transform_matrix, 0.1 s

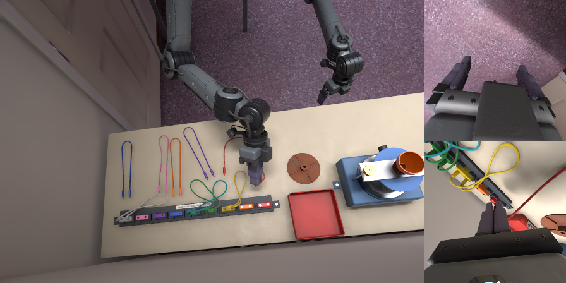R 650 -348 854, 61 -30 -73, -33 74 -58, 7. L 444 130 629, 0 0 -100, 0 -100 0, 94. Base. Camera 791 -454 1638, -37 5 -93, 43 89 -12
right matrix: -0.718 -0.334 0.611 0.650 -0.598 0.745 -0.295 -0.348 -0.356 -0.577 -0.735 0.854; gripper: 0.007
left matrix: 1.000 0.000 0.000 0.444 0.000 -1.000 0.000 0.130 0.000 0.000 -1.000 0.629; gripper: 0.094
base: 0.000 0.000 0.000

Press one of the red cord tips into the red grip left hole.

right matrix: -0.780 -0.040 0.625 0.671 -0.234 0.944 -0.232 -0.339 -0.580 -0.327 -0.746 0.855; gripper: 0.000
left matrix: 1.000 0.000 0.000 0.445 0.000 -1.000 0.000 0.130 0.000 0.000 -1.000 0.629
